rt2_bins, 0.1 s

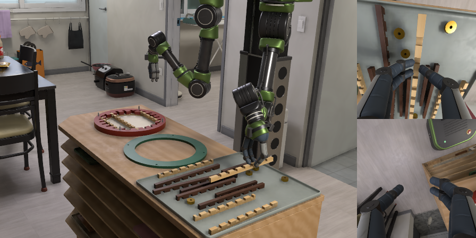R 219 -520 969, 0 0 -100, 27 96 0, 54, tips 0 -36 145, 12 35 147, -12 35 147. L 467 533 912, 0 0 -100, 1 100 0, 7, tips 0 12 145, 12 -12 147, -12 -12 146. Base. Camera 1503 1486 1527, -56 -76 -32, -81 58 3

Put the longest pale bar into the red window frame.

0 128 128 128 128 128 128 147 128 128 128 128 128 128 128 128 128 130 108 133 128 128 116 255 128 128 128 128 128 128 128 128 128 128 128 128
